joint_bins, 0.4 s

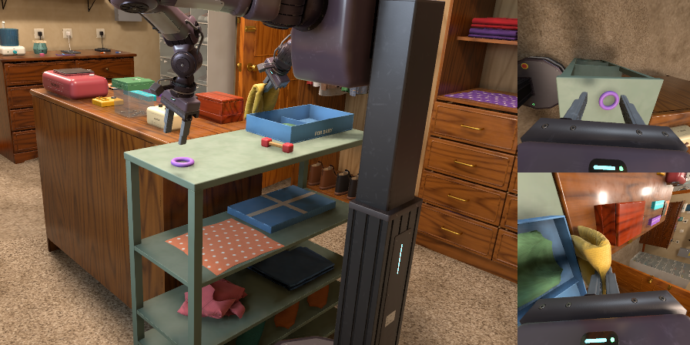R joints 101 56 -125 100 -35 -38 -141, 631 -325 1058, 70 -21 -68, 70 0 72, 6. L joints 102 68 -122 127 -61 -21 54, 404 259 1013, 26 0 -97, 97 0 26, 60. Torso joints 871. Base. Camera -659 1026 1362, 66 -68 -33, -71 -71 5

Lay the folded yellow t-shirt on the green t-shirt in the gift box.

124 141 116 148 154 107 117 13 128 128 128 128 128 128 128 138 128 128 128 128
